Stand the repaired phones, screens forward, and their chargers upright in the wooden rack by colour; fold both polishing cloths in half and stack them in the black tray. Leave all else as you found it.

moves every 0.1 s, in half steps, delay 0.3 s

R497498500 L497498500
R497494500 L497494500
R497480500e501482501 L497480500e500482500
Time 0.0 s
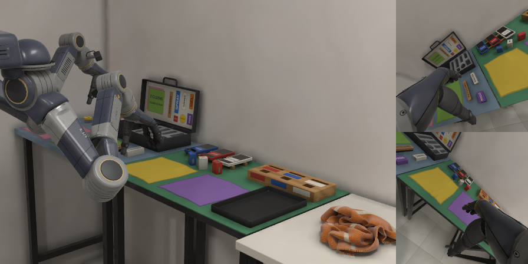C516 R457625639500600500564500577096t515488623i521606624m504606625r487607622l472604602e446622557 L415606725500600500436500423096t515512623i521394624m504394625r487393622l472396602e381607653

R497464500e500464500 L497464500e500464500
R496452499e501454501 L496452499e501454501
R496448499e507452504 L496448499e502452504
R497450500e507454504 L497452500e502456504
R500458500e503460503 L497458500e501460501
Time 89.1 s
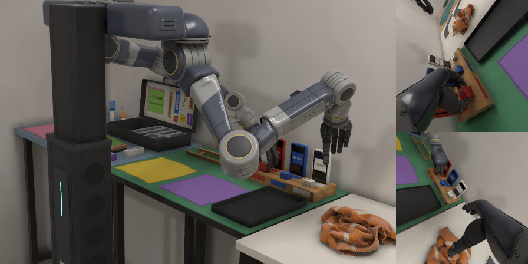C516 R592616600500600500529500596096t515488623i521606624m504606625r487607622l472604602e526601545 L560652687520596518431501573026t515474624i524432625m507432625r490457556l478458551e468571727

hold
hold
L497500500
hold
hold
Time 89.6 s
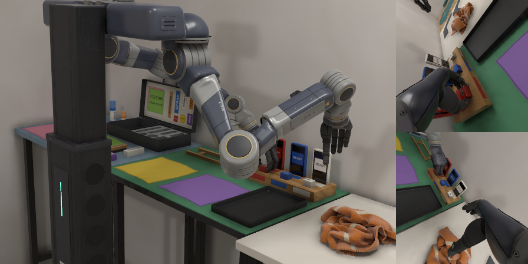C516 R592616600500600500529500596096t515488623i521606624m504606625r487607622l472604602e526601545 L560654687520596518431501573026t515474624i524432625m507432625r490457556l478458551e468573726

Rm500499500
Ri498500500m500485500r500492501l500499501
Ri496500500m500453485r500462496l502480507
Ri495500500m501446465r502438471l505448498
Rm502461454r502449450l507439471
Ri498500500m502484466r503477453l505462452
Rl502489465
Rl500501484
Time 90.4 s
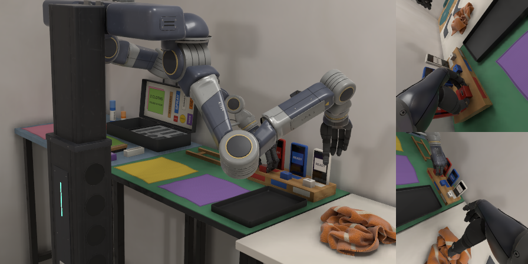C516 R592616600500600500529500596079t515488623i517606624m504559608r487563614l474577609e526601545 L560654687520596518431501573026t515474624i524432625m507432625r490457556l478458551e468573726

Rm500500499r500500498
Rt500508501i500492501r500500499l500500497 Lt501488497i499506498m500507498
Rt500512502i500489502 Lt500501500i500501500m500501500
Rt500513501i500487501 Lt500501500i500498500m500499500
Rt500512500i500488500 Lt500502500i500497500m500497500
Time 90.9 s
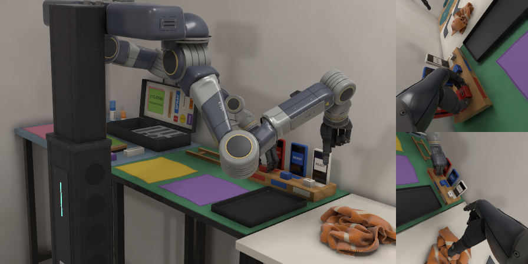C516 R592616600500600500529500596072t515488623i515606624m506543575r490540567l479539561e526601545 L560654687520596518431501573026t515474624i524432625m507432625r490457556l478458551e468573726

Rt500502500i500499500 Lt500503500i500496500m500496500
Rt500510500i500490500m500500498r500500498l501501499 Lt500505500i500494500m500495500r500501502l500501501
Rt500503500i500497500m500500499r499500500l501500500 Li500494500r500500504l501502505
Rm500500501 Li500495500r500501504l500501503
Rt500507499i500492499m500500501r500501500 Lt501501500i500496500r500503504l501502503
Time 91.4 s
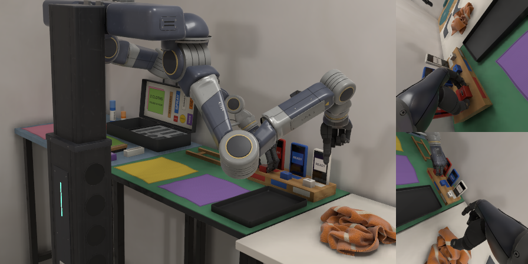C516 R592616600500600500529500596048t515504625i515590626m506543574r490540566l478539559e526601545 L560654687520596518431501573034t514478624i524429625m507428625r490457556l478458551e468573726

Rt499500500i500501500r501500500 Lr500502504l501502503
R492500506500498500500i500503500 L494492497r500502503
R481504517500494500500t500496500e497500500 L491480495i500500501r500500502e500478506
R467510535500488500500 L481466488i500502500r500500502l500500501e496462513
R452514554500482500500r499500500 L463458478499500501500i500503500e491452519
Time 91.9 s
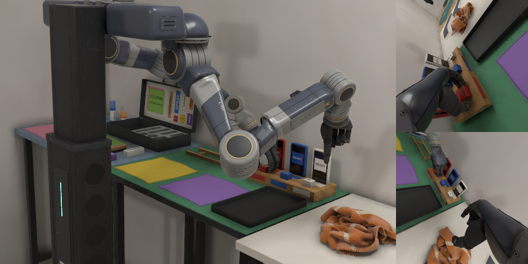C516 R592616600500600500529500596035t515512624i515580625m506543574r490540566l479539559e526601545 L560654687520596518431501573041t515481624i524423625m507425625r490460562l479461556e468573726

R439518567500476500500 L443464470496500504500r500500502l500499501e485450522
R434520572500474500500 L426478465494502506500e479456522
R433522574500472500500 L416488461493502507500l500499501e481464517
R433522574500472500500 L414492460493500507500l500500501e479470516
R431522575501474499500 L411494460495502509500e478480515
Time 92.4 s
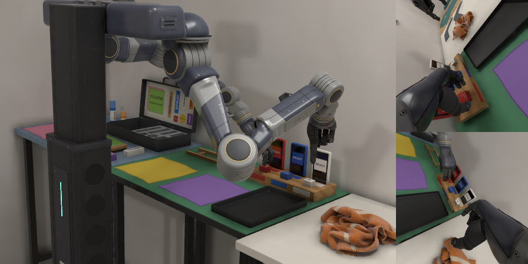C516 R580620613500600500513500599041t515508624i515585625m506543574r490540566l479539559e525605549 L550646681518597516431501573041t515481624i524425625m507425625r490460566l479461559e465560732

R433522574501474499500 L411496460495502509500e474488516
R434522575500474500500 L410500461492502509500e472502515
R434524575500474500500 L410502461492502509500
R433526574500472500500 L411504460493502510500
R434528572500472500500 L414506460495502509500
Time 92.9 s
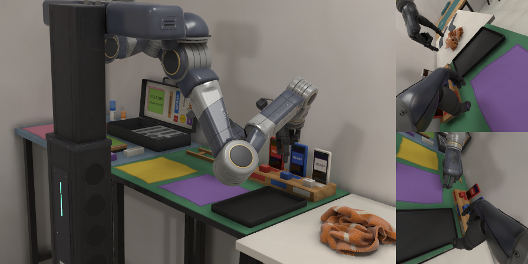C516 R562627634500600500487501599042t515508624i515585625m506543574r490540566l479539559e526610556 L526644670512599510433500574041t515481624i524426625m507425625r490460566l479461560e458555737

R435530571500474500500 L413510461495500509500
R434530572501474501500e524506542 L413510461495500509500
R434530572503474500500e528502546 L426516465493502507500
R435530571501474499500 L443526473494502506500
R437532572500476500500 L463530484
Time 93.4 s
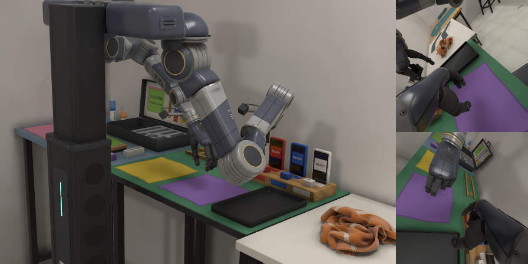C516 R546634653500600499464501593042t515508624i515585625m506543574r490540566l479539559e530612565 L505646661504600504433500575041t515481624i524426625m507425625r490460566l479461560e448564740

R438532571500476500500 L483526492
R444534562503478500500 L494518497
R457540548503482500500 L499508499
R472538529503488500500
R488530513
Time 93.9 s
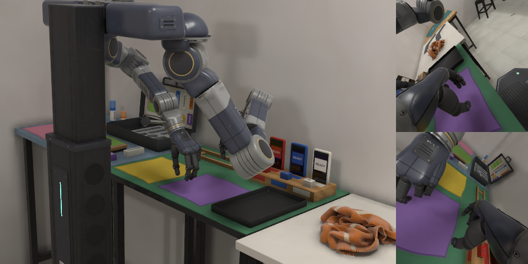C516 R526644675501600498440502580042t515508624i515585625m506543574r490540566l479539559e539613584 L491652654500600500434500575041t515481624i524426625m507425625r490460566l479461560e440576740

R494520503
R499508499500500500500
hold
hold
hold
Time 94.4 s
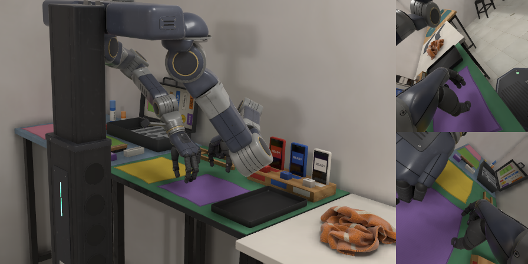C516 R521653681501600500435501576042t515508624i515585625m506543574r490540566l479539559e537614588 L491653654500600501434500575041t515481624i524426625m507425625r490460566l479461560e440576740

hold
hold
R500498497 L500500497
hold
hold
L499500499
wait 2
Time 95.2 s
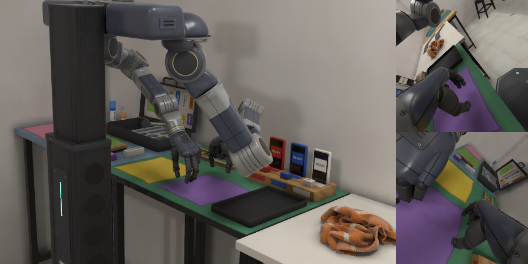C516 R522652681501600499435501576042t515508624i515585625m506543574r490540566l479539559e538614588 L491653654500600500434500575041t515481624i524426625m507425625r490460566l479461560e441576739

Lt500503501i499495501m499505498
Lt500512502i497485502m498517487
Lt500523500i494477500m499529468
Lt500525498i493479498m500523459
Lt500519497i494485496m501511467
Lm501502486
Lt500503499m501501494
Lm500500497
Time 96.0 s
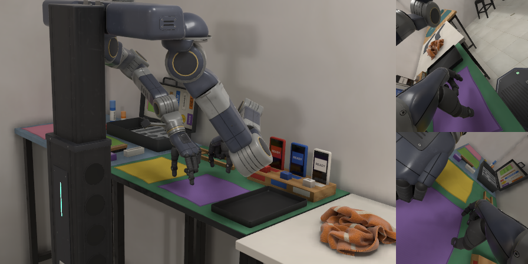C516 R522653681501600499435501576042t515508624i515585625m506543574r490540566l479539559e538614588 L491653654500600500434500575060t515503625i518402626m505455592r490460566l479461560e441576739

Li500499500m500500497
hold
hold
hold
hold
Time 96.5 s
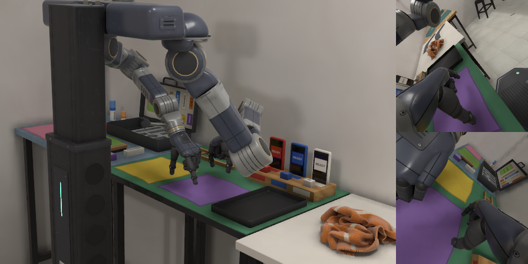C516 R522653681501600499435501576042t515508624i515585625m506543574r490540566l479539559e538614588 L491653654500600500434500575072t515512623i515394623m506457574r490460566l479461560e441576739

Le486516498
Le463542492
Le449558487
Le446564479
Le447564472
L499500499e448564465
Le449564457
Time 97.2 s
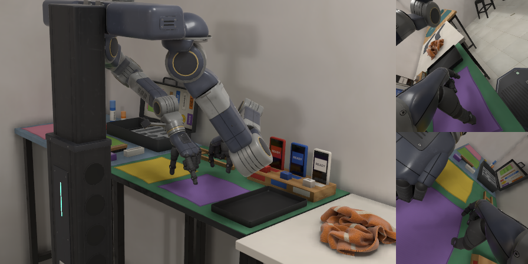C516 R522653681501600499435501576042t515508624i515585625m506543574r490540566l479539559e538614588 L492653654501600500434500575071t515512623i515394623m506457574r490460566l479461560e434584738

Le452562452
Le471540464
hold
hold
L499500499500500503500
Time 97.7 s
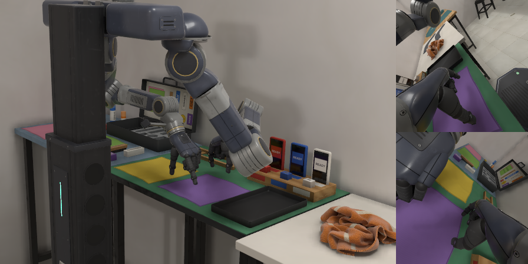C516 R522653681501600499435501576042t515508624i515585625m506543574r490540566l479539559e538614588 L491653654501600500434500575071t515512623i515394623m506457574r490460566l479461560e419602727

hold
L499500499500500500500
hold
hold
hold
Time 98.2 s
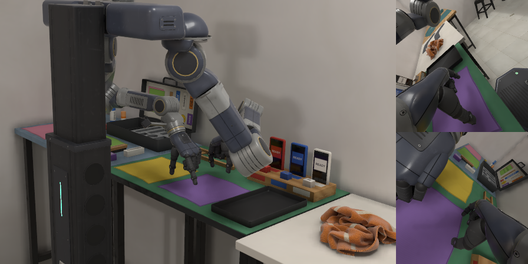C516 R522653681501600499435501576042t515508624i515585625m506543574r490540566l479539559e538614588 L492653654500600500434500575071t515512623i515394623m506457574r490460566l479461560e418604726

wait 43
R499500499 Lt500498501i500502501
R499504499 L499502499t500485502i500516502
R500510497 L499508499t500483501i500518502
R500516497 L499516499500502500500i500513500
R498522496e494502494 L499522499
R498526496500502500500e494502494 L499524499501502501500t500497500i500502500
R501526496 L499524499t500497500i500502500
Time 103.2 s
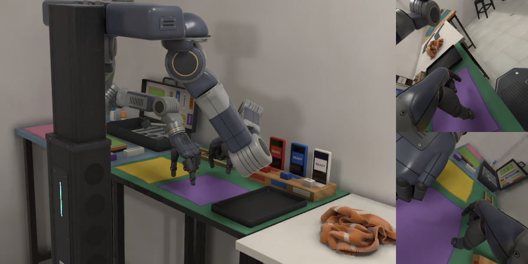C516 R522654681501600499435501576042t515508624i515585625m506543574r490540566l479539559e537614588 L491654654500600500434500575051t515499625i515409626m506457574r490460566l479461560e418604726

R501524496 L499522499
R500520497 L499520499
R497516497 L499516499
R497514497 L499512499
R499510499 L499510499
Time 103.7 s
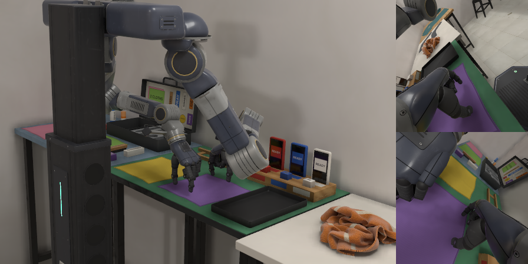C516 R522661680500600499435501576042t515508624i515585625m506543574r490540566l479539559e535615586 L491661654499600501435498576042t515492624i515414625m506457574r490460566l479461560e418605725

R500506500 L499506499
L499506501
Rt500501500
hold
hold
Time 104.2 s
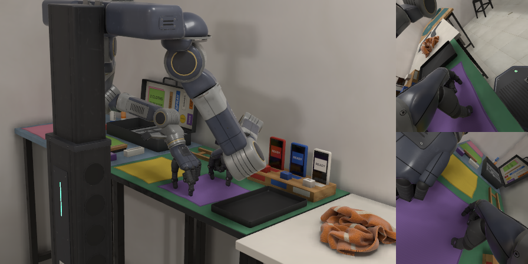C516 R522664680500600500435500576042t515507624i515585625m506543574r490540566l479539559e534616586 L491663654500600500435499576041t515492624i514415625m506457574r490460566l479461560e418605724

Rt500508500i500491500 Lt500492500i501509500
R499502499t500512500i500488500 Lt500488500i501513500
L499504501t500488500
Rt500510500i500488500 Lt500490500i500499500
Rt500509500i500488500 Lt500491500i500497500
Rt500510500i500487500 Lt500491500
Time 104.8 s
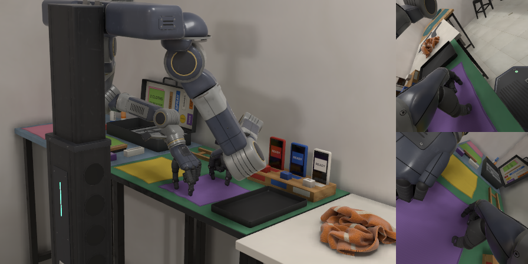C516 R522663680500600500435500576031t515514625i515578626m506543574r490540566l479539559e534616586 L492663654500600500435500576030t515483624i515420625m506457574r490460566l479461560e418605724

R503502497t500511499i500492499 Lt500493500i500501500
R504504496t500504500i501490499 L500504500t501489497i502517498m500500499r500499498l500500499
Rt500503500 Lt503475491i504532493m500500497r500500497l501500497
Rt500503500 L499502499t504466485i505540487m500500497r500500497
Rt501513496i502483495m500500499r500501499l500501499 Lt503474489i504529489m500500497r500500497l501499497
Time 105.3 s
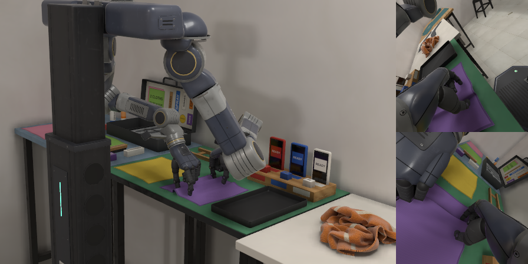C516 R521663680500600500435500576014t515527624i515570626m506543574r490540566l479539559e534616586 L491663654499600501435499576020t515474624i515420625m506457574r490460566l478461559e418605725

Rt502526491i505469489m500500497r500500497l500500498 L499500499t502480491m500500497r500500497
Rt503527489i506470487m500500497l501500497 Lt503479491i504520492m500500497r500500497l500500498
Rt502517493i503484493m500500497r500500497l501500497 L499502499t503478490i504522490m500500497r500500497l500500498
R499500499t501513495i502487495m500500497r500500497 L499502499t503480491i504521491m500500497l500500498
R499502499t501508497i502491497m500500497r500500497l500500498 Lt502484494i503517494m500500497r500499497l500499498
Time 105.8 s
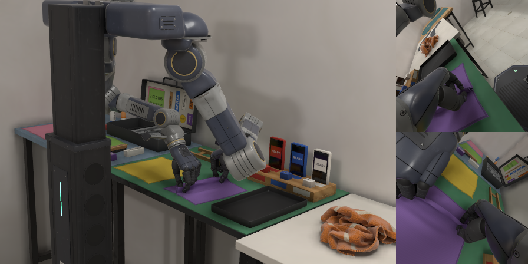C516 R522664680500600499435501576000t516539622i517554622m506543572r490540564l479539557e534616586 L491664654499600501435499576000t516457620i516443622m506457569r490460561l479460555e418605724

Rt500505499i501494499m500500497r500500497l500500498 L499504499t501491498i502511497m500500497l500499498
R499502499t500502500i501497500m500500497l500501498 Lt500494499i501507498m500500497l500499498
R499504499t500501500i500499500m500500497r500501497l500501498 Lt500497500i500504499m500499498r499499499
Rt499500501i499500501r500501498 Lt500499500i500502500l500499499
Rt499499501i499502501r500502500l500501500 Lt500501501i500500501m500499500r499498500l500499500
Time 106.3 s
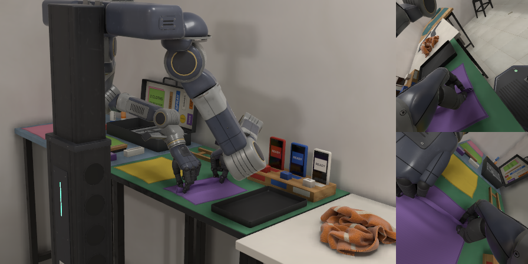C516 R522664680501600500435501576000t516539622i517554623m506544568r490540560l479539554e534616586 L491664654499600501435499576000t516457622i517443623m507456564r491459557l479459552e418605724

Rt499498501m500500502r500501502l500500501 Lt500501501i500498501m500500502r500499501l500500501
R501504499m500500503r500500503l501500502 Lt499501501m500500504r500500503l501501503
Ri500502501m500500504l501499503 Lt499502501i499497501m500501504r500501503
Rt500497501m500500503r500500503 Lm500501504r500501503l501501503
Ri499503501m500500503l500499502 Li499497501m500500504r500501503l500501503
